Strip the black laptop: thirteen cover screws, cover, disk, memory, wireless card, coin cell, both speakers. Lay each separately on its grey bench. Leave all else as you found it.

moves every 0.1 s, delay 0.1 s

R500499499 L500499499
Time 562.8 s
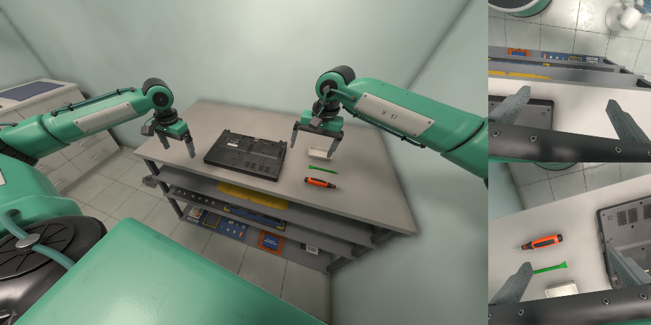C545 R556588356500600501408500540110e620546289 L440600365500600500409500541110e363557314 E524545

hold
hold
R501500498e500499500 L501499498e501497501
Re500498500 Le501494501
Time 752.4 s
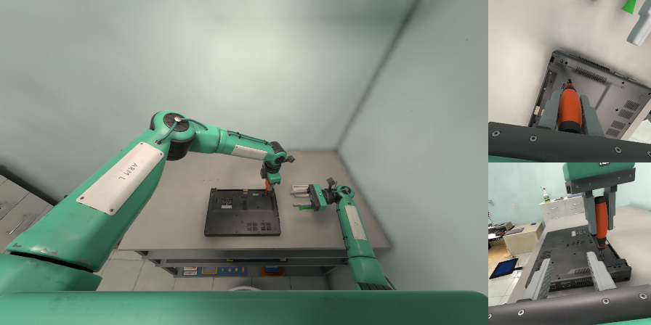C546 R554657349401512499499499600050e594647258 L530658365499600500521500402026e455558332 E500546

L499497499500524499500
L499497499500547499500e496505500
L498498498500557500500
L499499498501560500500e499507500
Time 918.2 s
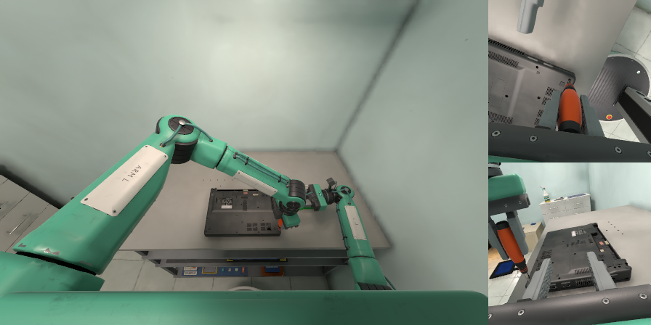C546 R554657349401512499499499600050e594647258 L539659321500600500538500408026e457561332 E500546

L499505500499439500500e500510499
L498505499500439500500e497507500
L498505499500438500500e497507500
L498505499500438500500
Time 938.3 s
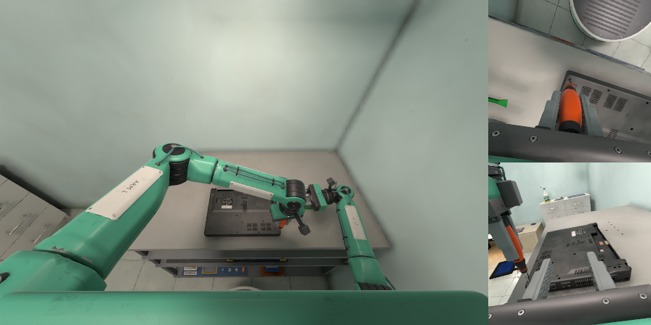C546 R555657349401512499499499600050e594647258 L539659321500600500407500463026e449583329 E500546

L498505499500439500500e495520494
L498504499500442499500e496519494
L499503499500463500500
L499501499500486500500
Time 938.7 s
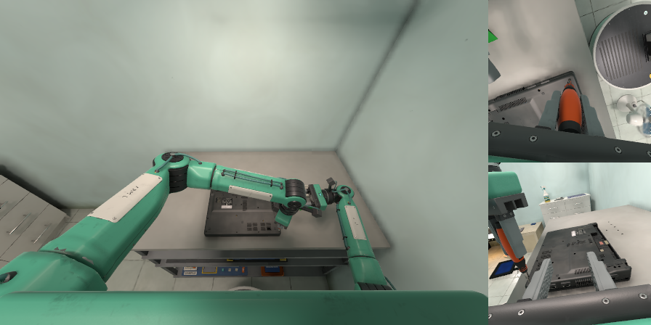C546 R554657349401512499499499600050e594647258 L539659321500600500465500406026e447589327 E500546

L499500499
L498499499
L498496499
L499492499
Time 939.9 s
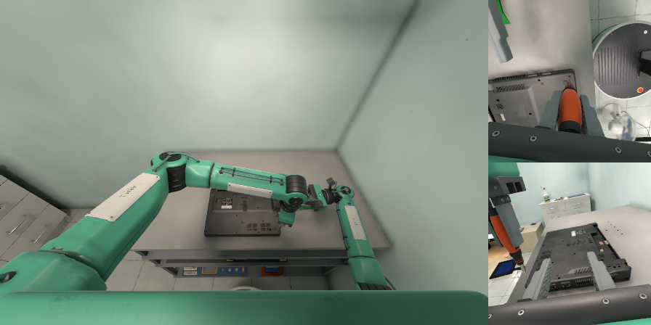C546 R554657349401512499499500600050e594647257 L539653320500600500470500405026e447587328 E500546

L499505499
L499510499
L499511499
L499509499
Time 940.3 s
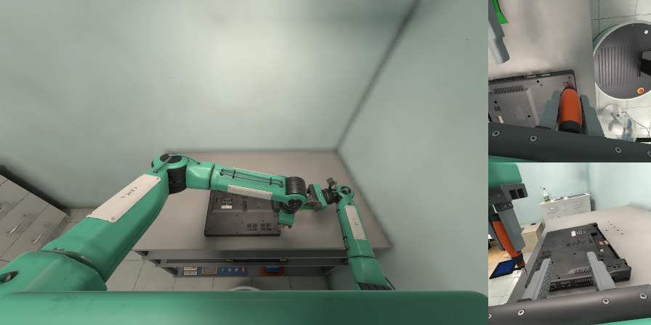C546 R554657349401512499499500600050e594647257 L539657320500600500470500405026e447589327 E500546

L499506499
L500504499
hold
L499499499
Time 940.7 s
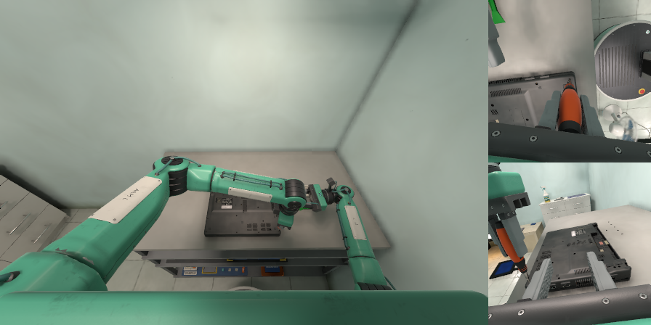C546 R554657349401512499499499600050e594647257 L539659320500600500470500405026e447590327 E500546

L499496499e500495502
L499492499
L499489499
L499489499
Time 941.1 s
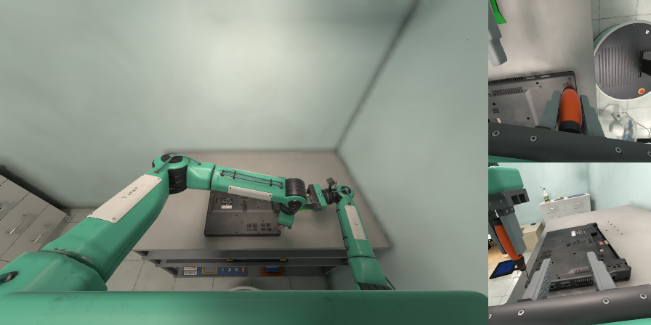C546 R554657349401512499499500600050e594647257 L539656320500600500470500405026e447588327 E500546

L499491499
L499492499
hold
hold
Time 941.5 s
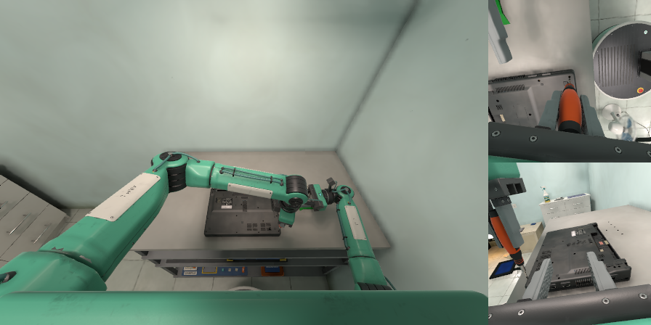C546 R554657349401512499499500600050e594647257 L539654320500600500470500405026e447587328 E500546

hold
L492496506502510501500
L483494514504521502500
L472495524505534503500e480478508
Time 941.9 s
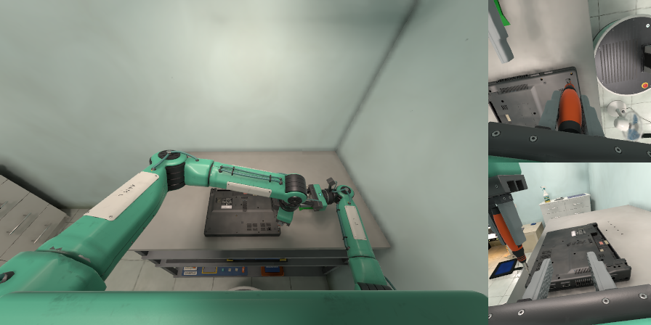C546 R554657349401512499499499600050e594647257 L536652324499600503456502410026e444584329 E500546

L464497531507545505500e475474508
L460498535508550506500e471472507
L459500535508551507500e470472505
L458500535508551508500e466474502
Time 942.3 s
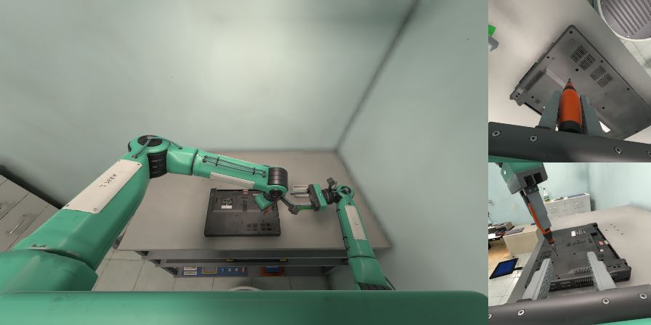C546 R554657349401512499499500600050e594647257 L520652338497599516408504461026e432572332 E500546

L458500536508551509500e466475500
L459500535508550512500e474473500
L460500536508549516500e478474499
L460500536508549518500e482474498
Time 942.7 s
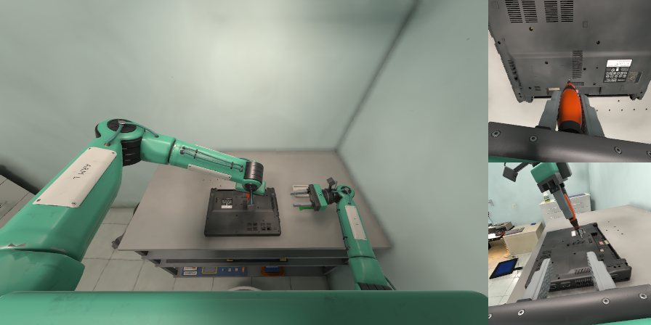C546 R555656349401512499499500600050e595647257 L502653354497596529407487534026e420560331 E500546

L459501536508549518500e482474497
L459504534508546517500e482478496
L461507533508544517500e480490495
L468516528506535514500e481508496
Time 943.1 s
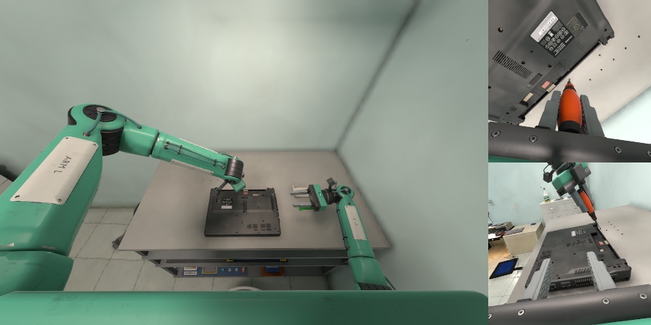C546 R555657349401512499499499600050e594647257 L485656369498591542457461581026e411552330 E500546

Re500502502 L477524520505525511500e486523496
L486524513503516508500e490528496
L492517508502510505500e497520498
L496511502e502511500
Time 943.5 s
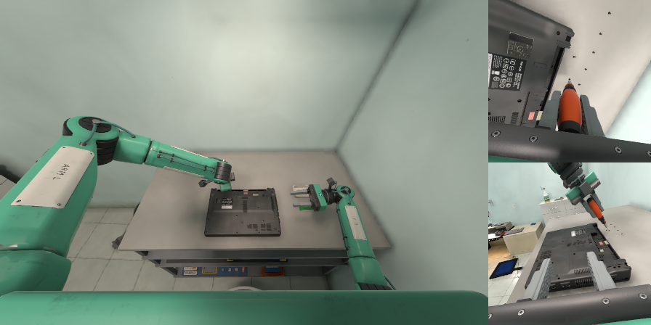C546 R555657349401512499499499600050e595647257 L478665376499588547486454588026e407561328 E500546

L499506498e501506500
L499503497501500500500e501504500
L499502497
L499502496
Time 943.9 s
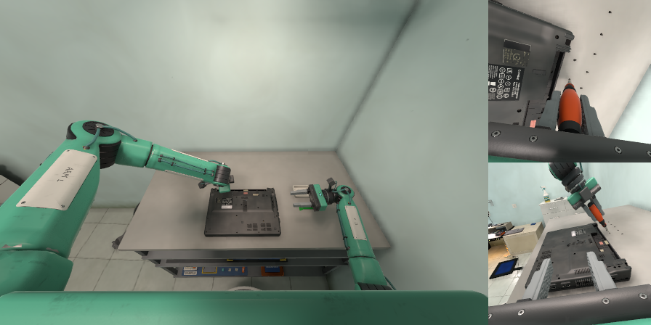C546 R555657349401512499499500600050e594647257 L478667376499588548487452587026e407562328 E500546

L500502496
L500500496
L500498495
L499494493
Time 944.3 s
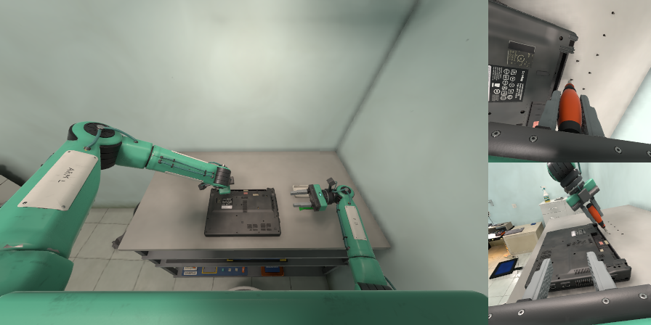C546 R555657349401512499499500600050e594647257 L478668374499588548487453587026e406563328 E500546

L499490493
L500484495
L500481496
L500479498
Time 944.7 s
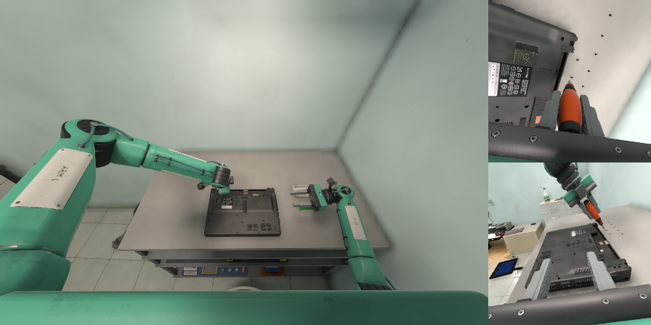C546 R555657349401512499499499600050e595647257 L478662372499588548487453587026e404559327 E500546

L500481498e498485500
L499488499
hold
hold
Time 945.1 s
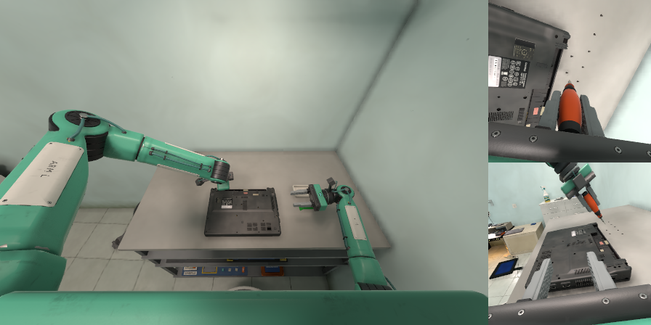C546 R555656349401512499499500600050e594647257 L478657372499588548487453587026e404555327 E500546

hold
L504499492498511505500
L509498485496523510500e504500501
L515497477495536516500e510495503
L519497470493546520500e516492505
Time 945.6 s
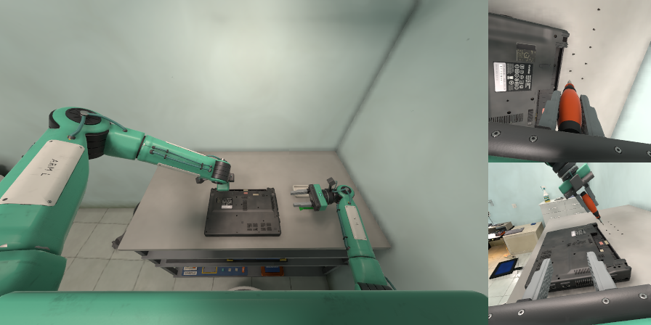C546 R555656349401512499499499600050e595647257 L480657368501590544512456589026e406553328 E500546

L523496468493550522500e520492506
L523497468493552522500e522494506
Re500498502 L522497468493553519500e527486506
L521497469492553517500e524488505
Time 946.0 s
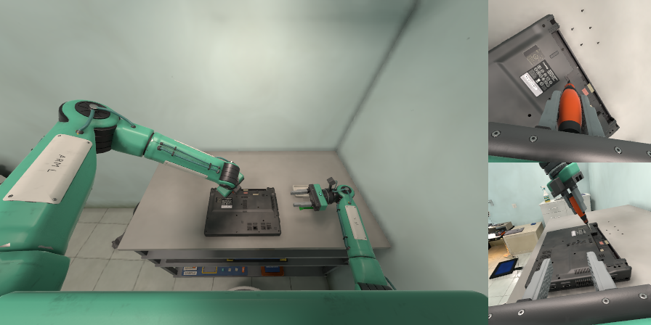C546 R555656349401512499499500600050e595647257 L490655355501594533581480555026e415547330 E500546

L521497469492554516500e521495504
L522498467492554515500e527493504
L523497468493554512500e531486503
L523498468493556510500
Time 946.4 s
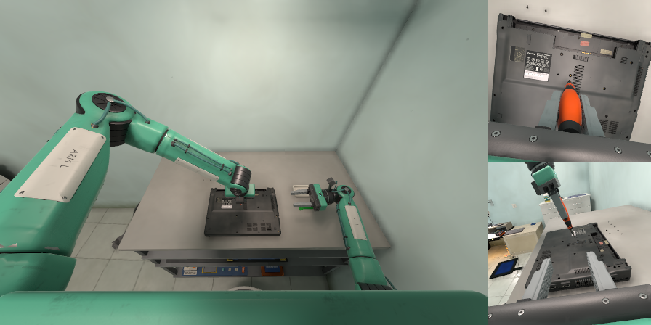C546 R555657349401512499499500600050e595647257 L500655342500598521598504480026e427544332 E500546

L521499468492556508500
L521498469492555507500
L522500469493552506500e526500501
L522503470493546504500e528503500
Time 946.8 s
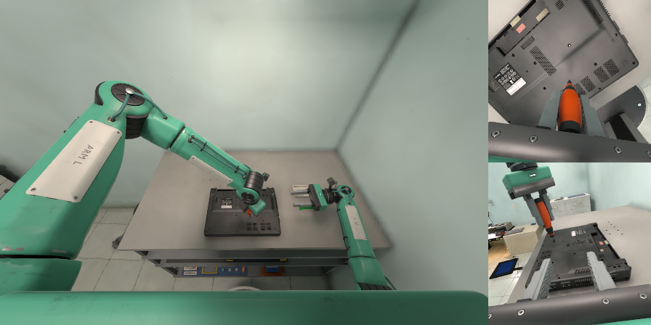C546 R555656349401512499499500600050e594647257 L510654328501600509551507414026e438541333 E500546

L518505474493533502500
L512506482495519501500
L505503490498509500500
hold
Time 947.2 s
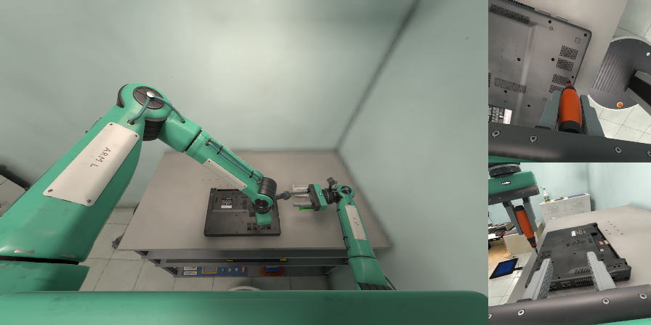C546 R554656349401512499499500600050e594647257 L516657319499600500510500401026e445544333 E500546

hold
L499499500500500500500
hold
hold
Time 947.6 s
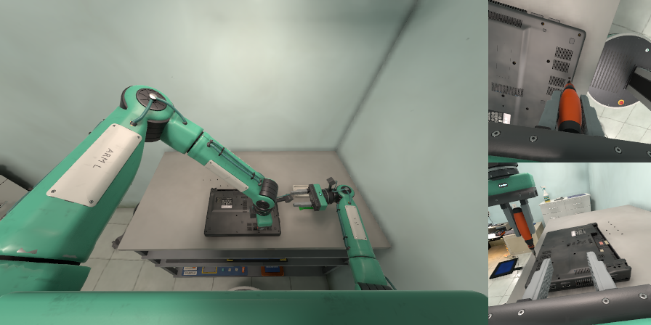C546 R554656349401512499499499600050e594647257 L517657319500600500509500400026e445544333 E500546

L499503499
L500506499
L500505499
L499503499
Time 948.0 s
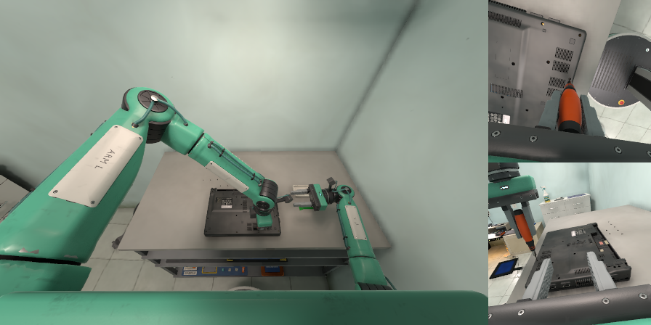C546 R554656349401512499499500600050e594647257 L517659319500600500509500400026e446546333 E500546

L498503499
L498504499500496500500
L499505499500475500500
L499505499500453500500e498507501
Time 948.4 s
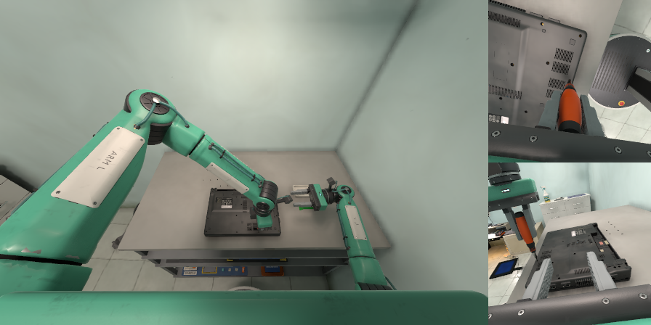C546 R555656349401512499499499600050e594647258 L517659319500600500515500401026e445547333 E500546

L498505499500442500500e497506501
L498505499500440499500e495508501
L498505499500439500500e494511501
L499505499500439500500e495510501
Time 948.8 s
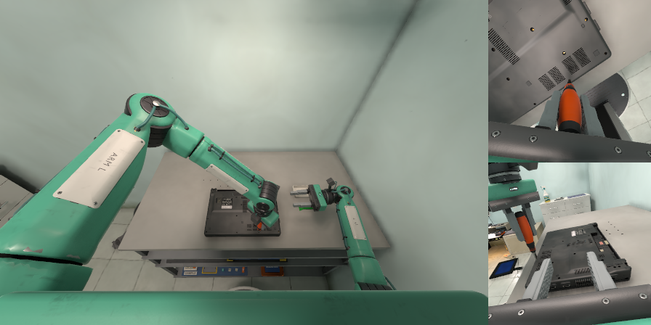C546 R554657349401512499499499600050e594647258 L517660319500600500584500446026e444549334 E500546

L499505499500439500500e495509501
L498505499500439500500e494510501
Re500502502 L498505499500439499500e494512501
L498505499500439499500e494513501
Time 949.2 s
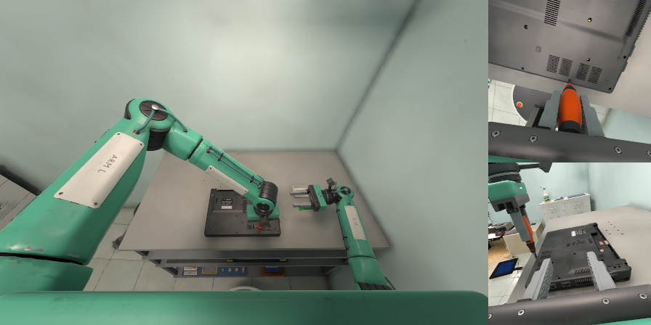C546 R555658349401512499499499600050e594647258 L517661319500600500595500531026e442552334 E500546

L499505499500439500500e494512501
L499505499500438500500e496513500
L499505499500438500500e495513500
L498505499500439499500e493512500
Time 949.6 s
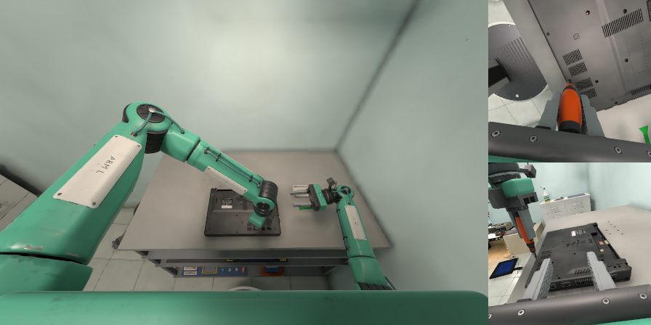C546 R555657349401512499499499600050e594647258 L517660319499600500534500594026e440555334 E500546

L498505499500439499500e491513500
L498505499500439499500e492517499
Re500499502 L499505499500439500500e493516499
L499505499500439500500e495516499
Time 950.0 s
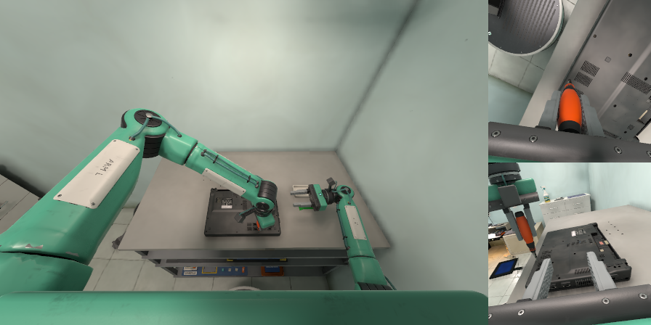C546 R555658349401512499499499600050e594647258 L517661319500600500448500586026e437560334 E500546

L499505499500438500500e493516499
L499505499500439499500e491515499
L498505499500439499500e491518498
L499505499500439500500e493517498
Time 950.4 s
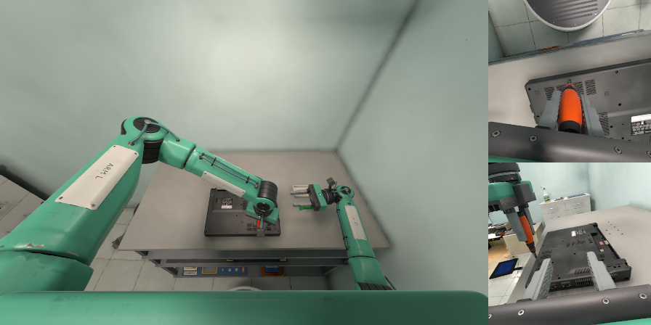C546 R555656349401512499499499600050e594647258 L517659319500600500401500513026e434564333 E500546

L499505499500438500500e494519497
L499505499500438500500e493519497
L498505499500439499500e491518497
L498505499500443499500e493517497
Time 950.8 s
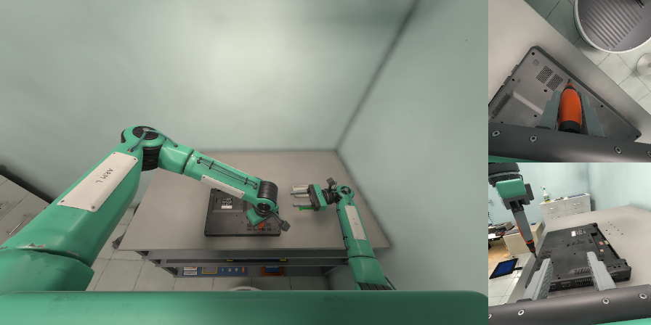C546 R555657349401512499499499600050e594647258 L517660319500600500428500431026e432570332 E500546

L499505499500463500500e496514497
hold
hold
hold
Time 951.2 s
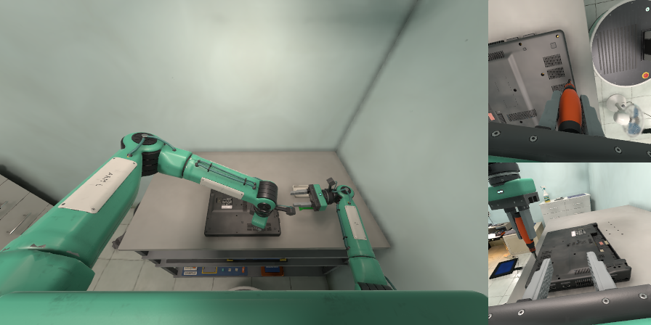C546 R555657349401512499499499600050e594647258 L517660319500600500463500407026e431573332 E500546

L498501499
L498498499500503499500
L498497499500524500500
L499498499500547500500e504486503
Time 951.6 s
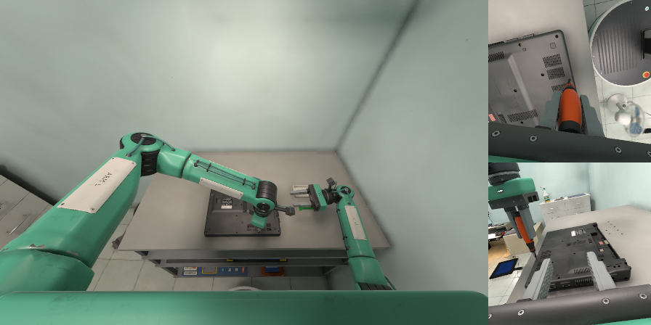C546 R555657349401512499499500600050e594647257 L517659319500600500450500413026e430572331 E500546

L499498498500558500500
L499499499500559500500e507487502
L499499499500559500500
L499499499500560500500e505486502
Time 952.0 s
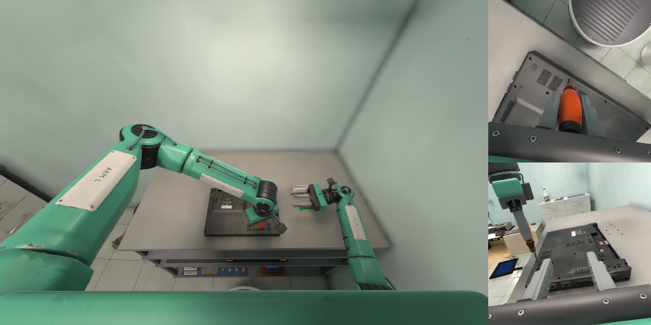C546 R555657349401512499499499600050e594647257 L517659319500600500402500482026e433566333 E500546

L499499499500560500500
L499499499500560500500e507489501
L499499499500561500500
L499499499500560500500e506488501
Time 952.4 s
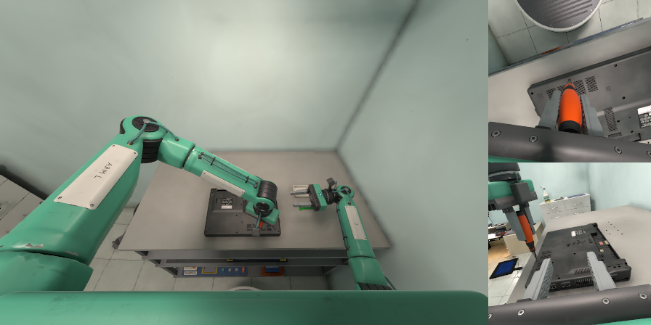C546 R555657349401512499499499600050e594647257 L517659319500600500425500566026e435561333 E500546

L499499499500560500500
L499499499500561500500e507491500
Re500499502 L499499499500561500500
L498499500500560500500e507492500
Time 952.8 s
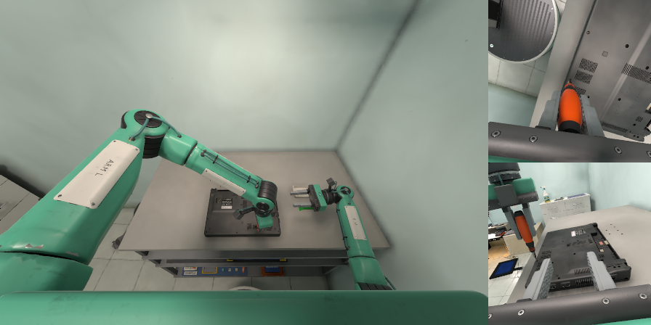C546 R555657349401512499499499600050e594647257 L517660319500600499504501600026e438557334 E500546

L499500499500560500500
L500498500500560499500e505491500
L499500499500560500500
Re500499502 L499499499501560500500e505492500
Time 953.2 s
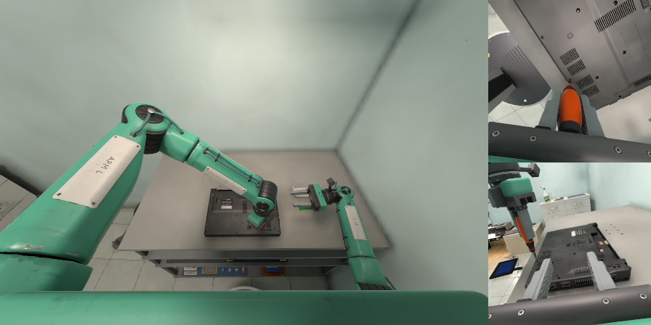C546 R555657349401512499499499600050e594647257 L517660319500600499581501559026e441553334 E500546

L499499499501560500500
L499499499500560500500e503493500
Re499502502 L499499499500560500500
L500499499500560499500e505496499
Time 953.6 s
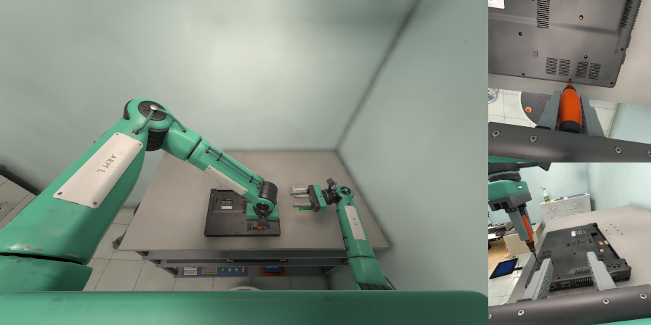C546 R555657349401512499499499600050e594647257 L517660319500600500596500474026e443550333 E500546

L499499499500560500500
L499498499500560500500e502494500
L499499498500560500500
L499500498500556500500
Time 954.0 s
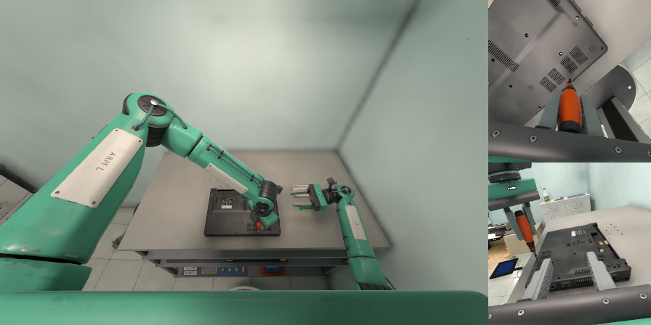C546 R554657349401512499499499600050e594647257 L517660319500600500540500408026e444548333 E500546

L499503499500535500500
L499505500500509500500e502502500
L499504499500478500500e501504500
L499504499500453500500e499508500
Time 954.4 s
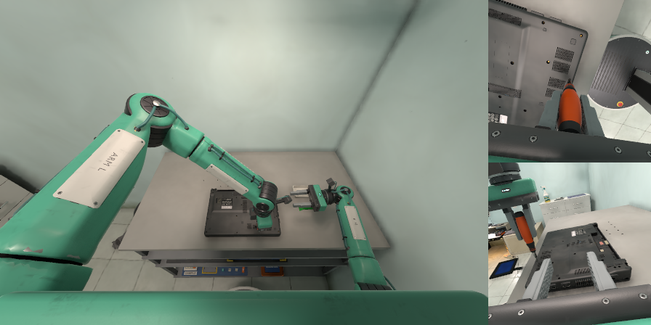C546 R554657349401512499499499600050e594647258 L517660319500600500523500403026e445548334 E500546

Re500501502 L499504499500441500500e496510501
L499504500500438499500e495509501
L498505499500438499500e494510501
L498504499500439500500e494510501
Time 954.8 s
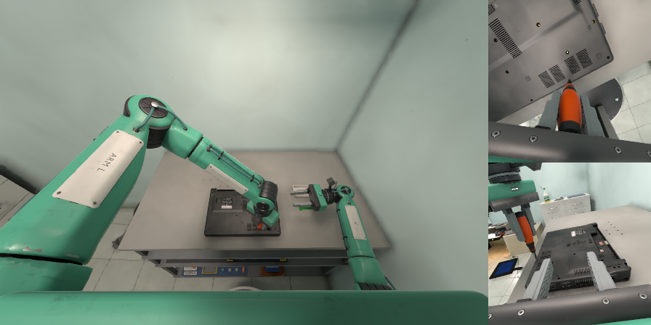C546 R555657349401512499499499600050e594647258 L517660319500600500589500455026e443550334 E500546

Re500500502 L499504499500438500500e496512501
L499505499500438500500e496513501
L498504499500439500500e495513501
L498504499500438500500e495513500
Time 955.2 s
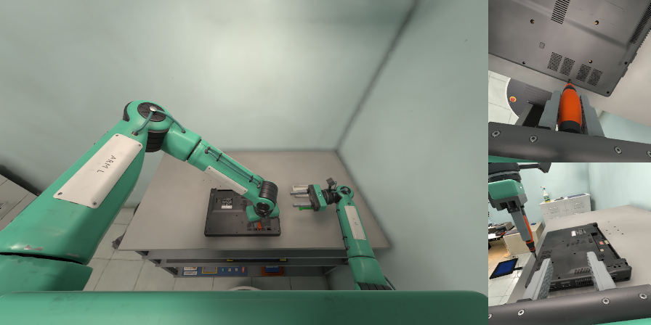C546 R555657349401512499499499600050e594647258 L517660319500600500591500541026e441553334 E500546

L498504499500437500500e494513500
L498504499500438500500e494513500
L498504499500438499500e493512500
L498505499500439499500e493512500
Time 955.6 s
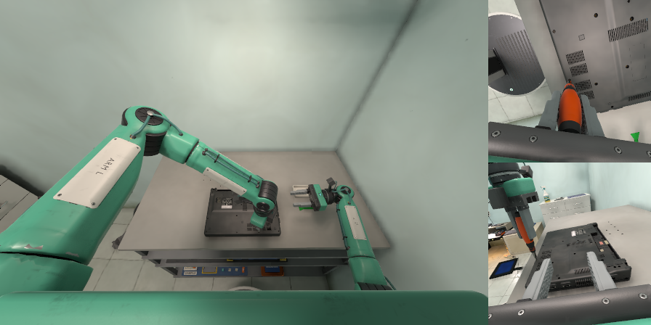C546 R555656349401512499499499600050e594647258 L517659319500600500523500597026e438556334 E500546

Re500498502 L499504499500439500500
L499504499500438500500
L499505499500438500500
L498504499500439499500
